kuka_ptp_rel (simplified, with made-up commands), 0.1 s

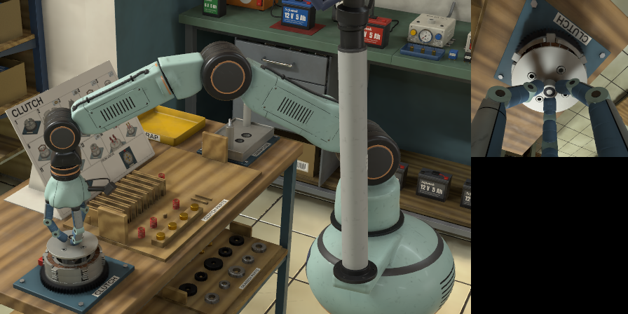R joints -39 47 63 -4 65 -52, 490 400 115, -1 0 -100, -5 100 0, 16, tips 0 -17 146, 14 9 146, -12 8 146. Torso joints 293. Base. Camera -476 1502 1049, 41 -79 -46, -88 -47 3

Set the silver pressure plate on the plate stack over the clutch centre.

PTP_REL {A1 0.02, A2 0.27, A3 0.10, A4 -0.01, A5 -0.37, A6 0.01}
GRIP(1.4)
